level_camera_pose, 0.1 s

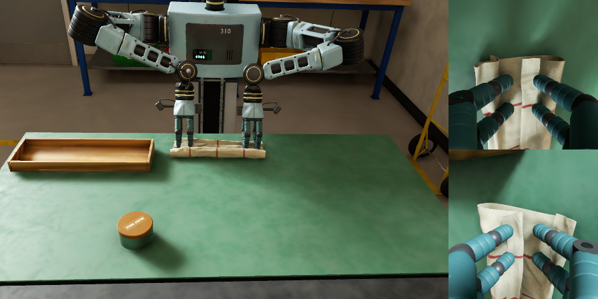R -100 683 1059, 2 91 -40, -3 40 91, 20, tips 18 -18 131, 19 18 131, -19 18 131, -19 -18 131. L 114 683 1058, 2 92 -40, 4 -40 -91, 21, tips 19 18 131, 19 -19 131, -19 -19 131, -19 18 131. Base. Camera 706, 2 56 83, 100 -4 0
R475671515502591460497540591020t500500500i500500500m500500500r500500500 L529671514502592460504460409021t500500500i500500500m500500500r500500500 B500500500

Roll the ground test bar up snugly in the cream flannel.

R475671516502593463497537593020t500499501 L529671516501593463504462407020t500500501i500500501m500500501r500501500
